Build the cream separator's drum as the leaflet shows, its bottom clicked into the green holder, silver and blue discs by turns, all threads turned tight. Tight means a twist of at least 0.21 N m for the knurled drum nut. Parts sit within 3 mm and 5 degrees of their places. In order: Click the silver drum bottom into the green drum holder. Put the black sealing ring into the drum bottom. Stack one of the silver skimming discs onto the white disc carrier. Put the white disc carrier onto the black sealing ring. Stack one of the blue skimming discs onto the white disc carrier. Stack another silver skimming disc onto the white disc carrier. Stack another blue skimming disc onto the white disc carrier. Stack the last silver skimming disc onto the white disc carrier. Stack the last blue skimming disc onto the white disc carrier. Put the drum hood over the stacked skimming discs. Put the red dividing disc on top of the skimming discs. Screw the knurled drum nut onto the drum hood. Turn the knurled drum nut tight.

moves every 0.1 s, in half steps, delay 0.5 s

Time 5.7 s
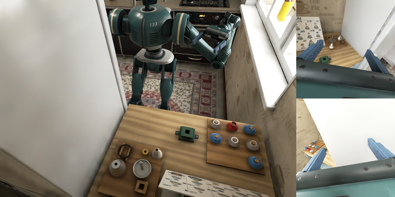C547 R406596469528516405405495471110e371659530 L556607428425522438437504577110e605667481

hold
L493504493502500500500
L481510482504502501500
L464518466506506501500
L446526452510508500500
L433534448512508500500
L424540450513510498500
L422546453511510496500
L419548459509508494500
L415550466509508494500
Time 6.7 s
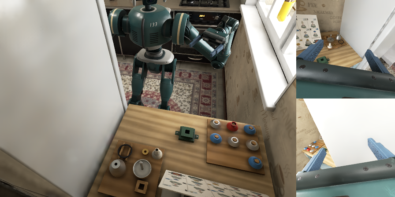C547 R406596469528516405404495471110e371659530 L552610424424524440438501579110e605667481

L414554472507510493500
L417558479506510491500
L417562485506510489500
L420564494504510489500e481480451
L421566498503510486500e456518444
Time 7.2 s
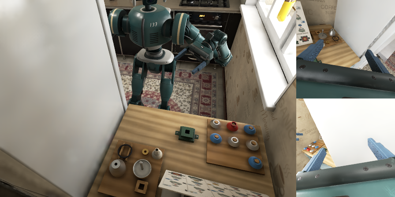C547 R406596469528517405404495471110e371659530 L532621411420532450445494584110e609659476

L422570504503510486500
L424574511501510486500
L431574517501510484500
L439572518499512484500
L454560517498510487500
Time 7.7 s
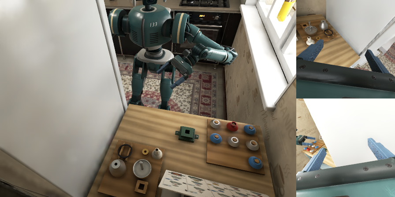C547 R406596469528516405404495471110e371659530 L509637406419542460453493588110e609648466

L471542514500506492500
L483524511499504496500
hold
hold
L500500500
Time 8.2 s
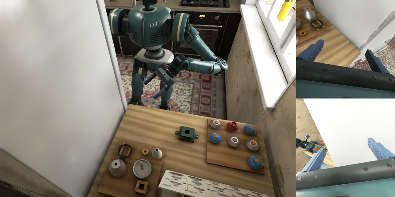C547 R406596469528517405404495471110e371659530 L489658410422555469462499593110e594659455

R500494500 L500494500
R500480500e498480500 L500480500e498480498
R500464500e500464500 L500464500e498464498
R500456500e500456500 L500456500e498456498
R500456500e498456502 L500456500e498458498
R500464500e502464500 L500464500e500462500
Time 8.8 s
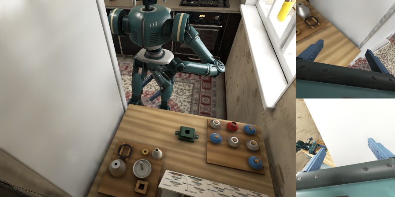C547 R406596469528516405404495471110e371659530 L486663411423557471464500593110e591662454

R500480500e506482499 L500478500e501472504
R500494500
hold
hold
hold
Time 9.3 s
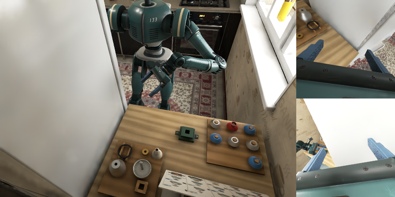C547 R406587469528516405404495471110e371650530 L486654411423557471464500593110e591653454

hold
B499502500
B496506501
L502500500 B491512502
B486519502
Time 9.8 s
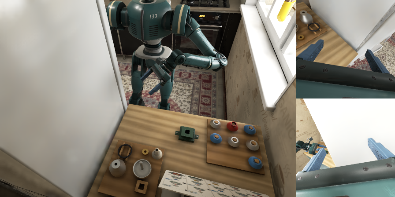C547 R406584469528517405404495471110e371647530 L486651411423557471464500593110e591650454

B483525503
B480529503
B478532504
B476533504
B475535504
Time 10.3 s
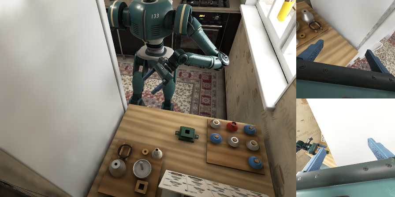C547 R410584470528516406405495470110e374647530 L490651413423557470464500593110e594650455

B476535504
B477534504
B478531504
B480527504
B484522503
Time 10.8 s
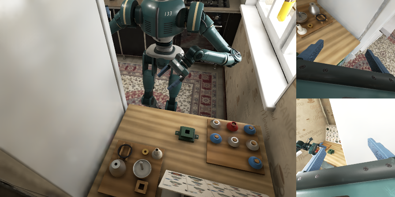C547 R431584475530516406405495469110e393647534 L512651418424557469463500593110e614650462

B488517502
B492512501
hold
B501503500
B506507501
